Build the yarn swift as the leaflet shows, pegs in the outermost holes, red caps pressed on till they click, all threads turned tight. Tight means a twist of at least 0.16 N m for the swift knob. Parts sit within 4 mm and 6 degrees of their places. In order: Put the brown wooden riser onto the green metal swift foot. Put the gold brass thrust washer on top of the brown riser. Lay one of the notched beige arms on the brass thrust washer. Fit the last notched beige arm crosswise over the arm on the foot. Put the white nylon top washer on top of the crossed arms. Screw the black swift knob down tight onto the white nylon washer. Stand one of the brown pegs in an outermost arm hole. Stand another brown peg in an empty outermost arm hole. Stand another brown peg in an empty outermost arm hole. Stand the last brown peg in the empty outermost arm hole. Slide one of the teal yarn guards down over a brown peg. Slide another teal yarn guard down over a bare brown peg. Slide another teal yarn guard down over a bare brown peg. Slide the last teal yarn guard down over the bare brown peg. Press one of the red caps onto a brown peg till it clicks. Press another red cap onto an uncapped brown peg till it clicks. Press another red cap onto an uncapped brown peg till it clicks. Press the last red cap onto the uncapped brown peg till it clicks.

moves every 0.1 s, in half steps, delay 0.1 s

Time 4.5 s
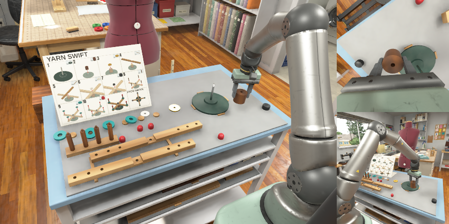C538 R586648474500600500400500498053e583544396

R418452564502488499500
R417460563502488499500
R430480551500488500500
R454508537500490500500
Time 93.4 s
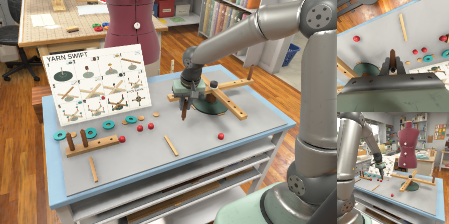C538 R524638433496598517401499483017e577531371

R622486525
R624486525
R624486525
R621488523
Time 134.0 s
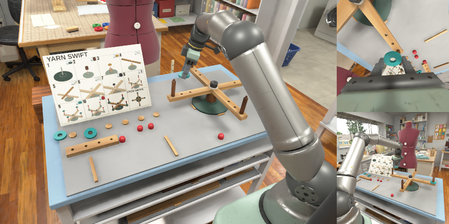C538 R519626476474596502491500400050e544553386

B500530500
B500517500
hold
hold
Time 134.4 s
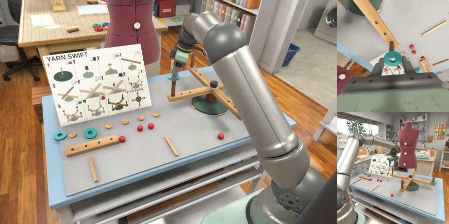C538 R509626471474597503491500400050e533553381

hold
hold
hold
R500512500
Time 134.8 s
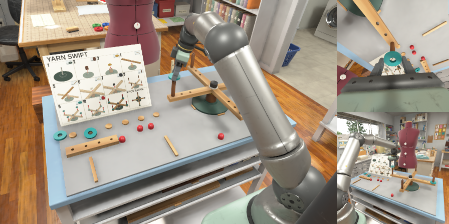C538 R510626472474597503491500400050e534553382

R498522501
R498526501
R500528500
R500536500
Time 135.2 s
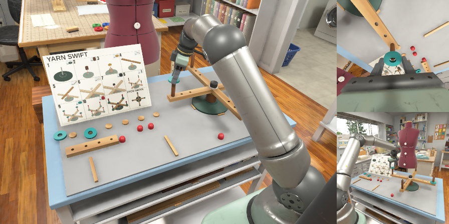C538 R510631472474597502491500400050e533554382

R500546500
R502550499
R500550500
R500548500
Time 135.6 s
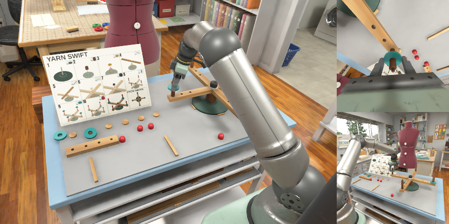C538 R510641472474597502491500400050e531556384

R500544500
R500532500
R499520498
hold
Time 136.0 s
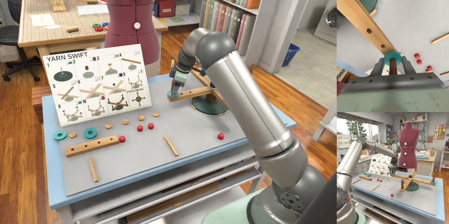C538 R510650472474597502491500400050e529559386

R500502500
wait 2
R500498500
hold
R500498500
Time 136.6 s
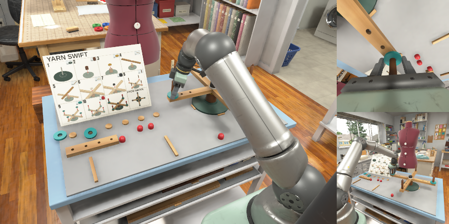C538 R510650472474597503491500400050e529560386

R500498500498500501518
hold
R500502500500500500500
hold
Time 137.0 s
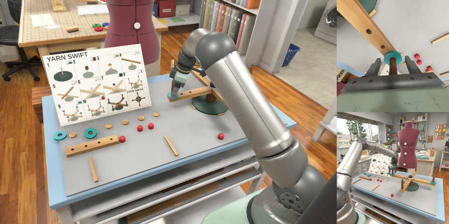C538 R510650472474596502491499400068e529560387

R500496500
R500476500
R493460498501498502500
R463468487501496508500
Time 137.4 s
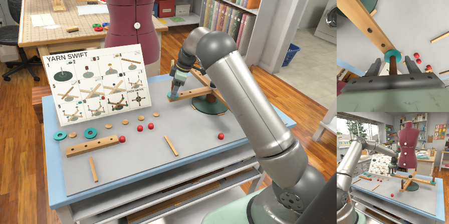C538 R510647472474596502491500400068e530559386

R429488472498496512500
R403506461499494513500
R386512457500494515500
R381516454500494515500
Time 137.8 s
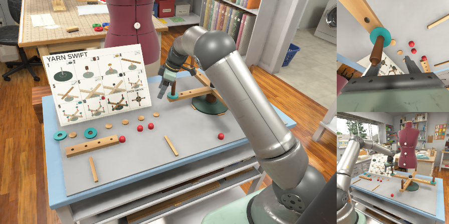C538 R493645465465594501495499400068e528557382

R381518454500494515504
R380520452500494515500
R380518452500492515500
R383518454500492517500
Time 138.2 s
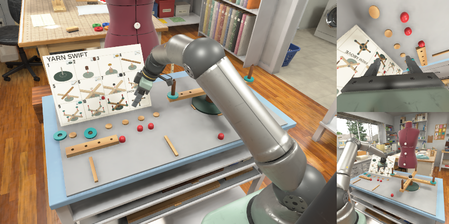C538 R466649455455589498500498400072e521560378

R383520454500494517500
R383518454500494515500
R381518454500494515500
R384520455500494515500
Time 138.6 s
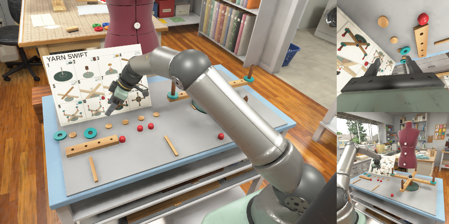C538 R439653444445583495506498400072e514567375

R383520454500494515500
R383522454500494517500
R384526455500492517500
R388534456498492518500
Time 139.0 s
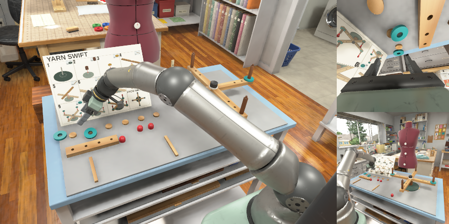C538 R413658434435576492511499401072e506578375

R398540460498494518500
R427544473501496514500
R458542486500496511500
R483524496500498506500
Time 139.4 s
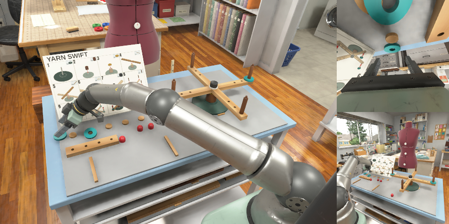C538 R393667426428568488516500401072e500595376

R496508501
hold
hold
hold
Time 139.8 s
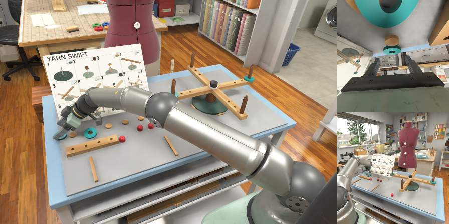C538 R392669426427567488516500401072e500599377

hold
R500514500
R500526500
R500526500
R500516500501500502460
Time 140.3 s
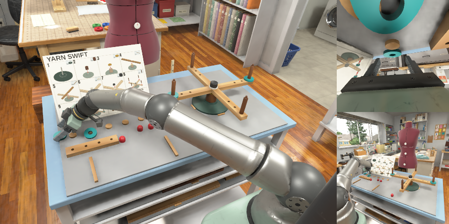C538 R392672426427567488517500401072e499601377

R500508500501500502460
R500504500500500500460
R500500500499500498460
R500496500500500500490
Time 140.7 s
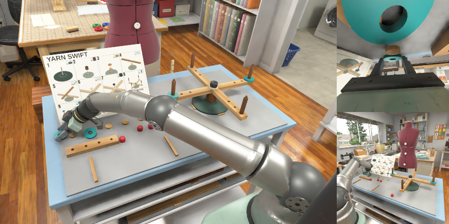C538 R392674426426567488517500401050e499602378

R500478500500502500490
R503454501500504500490
R507430506500510500500
R515416516500516500500e515426483
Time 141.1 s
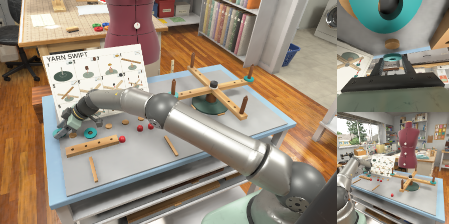C538 R393667426426567490514500401050e500594375

R534406532500522500500
R554408550500526500500
R572420562500526500500
R584438572499526498500
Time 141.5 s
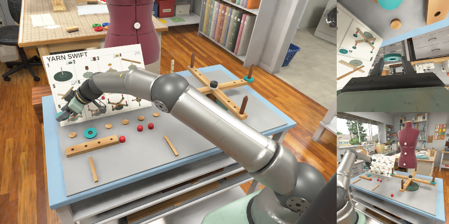C538 R400649433425566501499500400050e504580373

R593458579499526498500
R597470582500524500500
R597476582500522500500
R597480582500522500500
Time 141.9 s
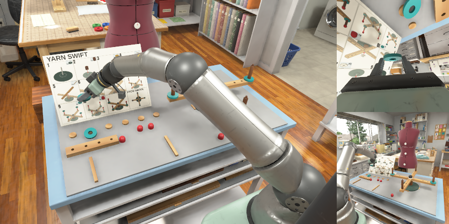C538 R420639450427567515479500402050e513566373

R599482583500522500500
R599482583500522500500
R599482582500522500500
R599482582500520500500
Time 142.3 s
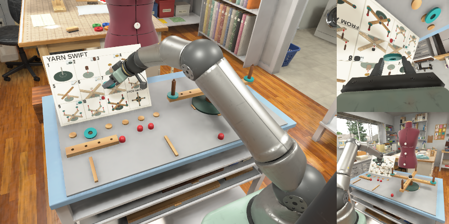C538 R442634468430566527463500407050e521561378

R599480583500520500500
R599482583499522498500
R598482580499522498500
R600482581502522499500
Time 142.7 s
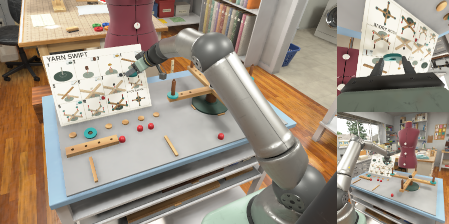C538 R464630487436567538448499414050e528559384

R601482583502522499500
R599482583500522500500
R599482582500522500500
R600480581500522500500
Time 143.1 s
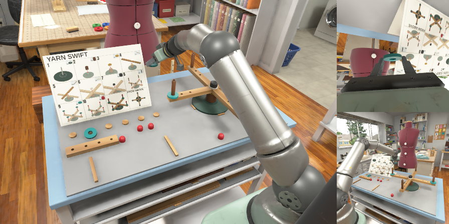C538 R487626505444567548435500424050e533561391

R600480581500522500500
R600482581502522499500
R601484583503522501500
R600488581501524502500
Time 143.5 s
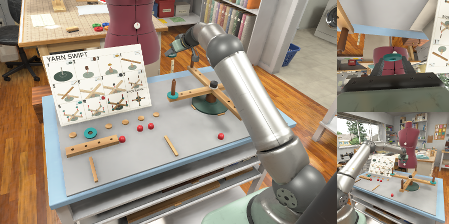C538 R510622523453567557423500436050e540566400

R602498580500526500500
R594508575502524499500
R569522557502520499500
R543530533500516500500
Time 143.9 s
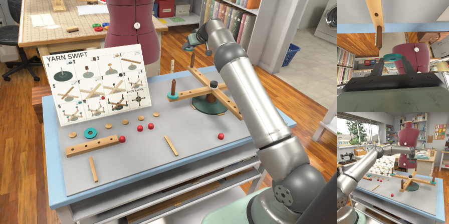C538 R532621541464567565412500452050e549577412

R517520515
hold
hold
hold
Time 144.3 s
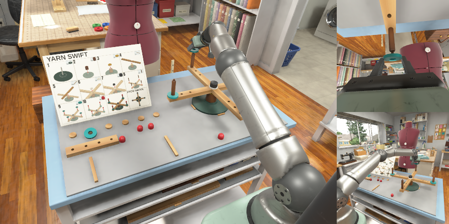C538 R537625545469567567409500458050e551582415

R500510500503502501500
R499522498
R499526498
R500528500
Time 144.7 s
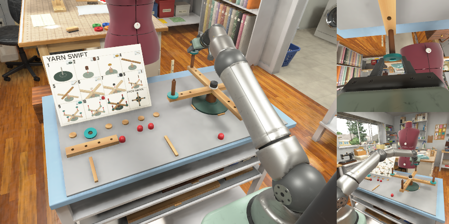C538 R537629545469566569409500459050e550582415

R500538500
R500546500
R500550500
R500552500
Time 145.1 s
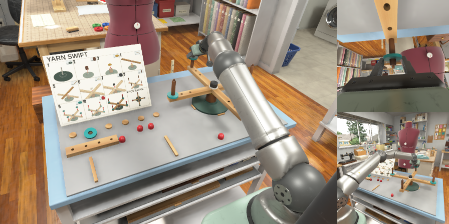C538 R537637545469566568409500459050e549584416

R500548500
R502542499
R501532497
R500520500
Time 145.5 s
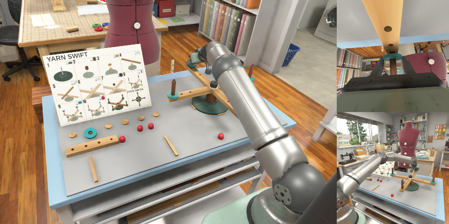C538 R538648545469566568409500459050e549588417

R500508500
hold
hold
hold
R500500500500498500518
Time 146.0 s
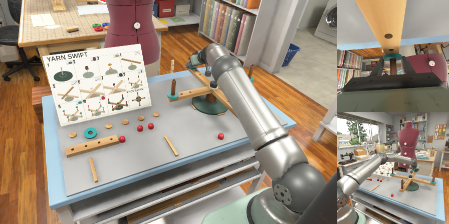C538 R538649545469566568409500459050e549588417

hold
R500500500500500500500
hold
R500494500
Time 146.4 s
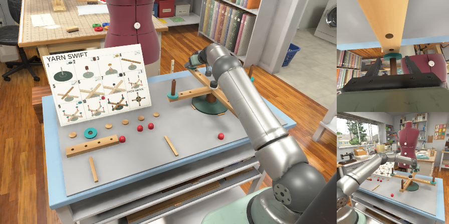C538 R538649545469566568409500458068e549588417

R500470500
R500438500
R500406500
R499386498
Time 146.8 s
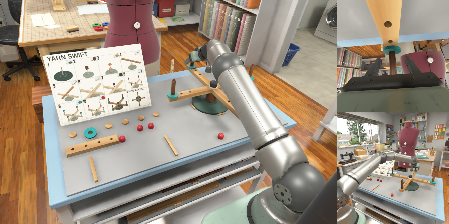C538 R537642545469566568409500458068e549586416

R490378487501500502500
R478392470503500503500
R458438441504500505500
R441486416506500509500e457410418
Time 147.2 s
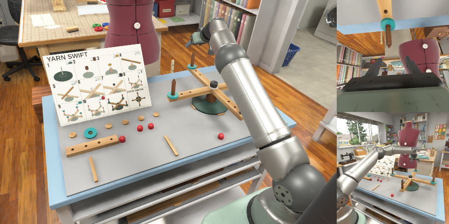C538 R535617542468565569409500458068e548575411

R431514400507500508500
R429524397506500509504
R429528397506500510500
R432526398506500510500
